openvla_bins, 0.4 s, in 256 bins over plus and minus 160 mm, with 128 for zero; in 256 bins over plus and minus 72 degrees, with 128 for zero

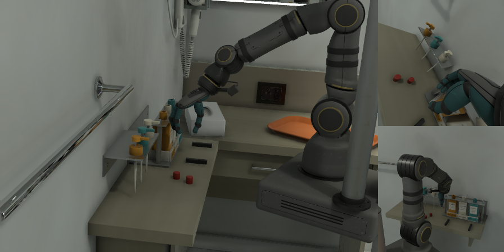R -5 9 1487, -7 95 30, -96 1 -27, 32, tips 13 18 105, 18 61 105, 3 62 105. Base. Camera 571, 5 -95 -30

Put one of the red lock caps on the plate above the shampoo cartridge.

114 183 100 131 84 113 102 128 122 129 128 132 128 128 129 128 128 128 128
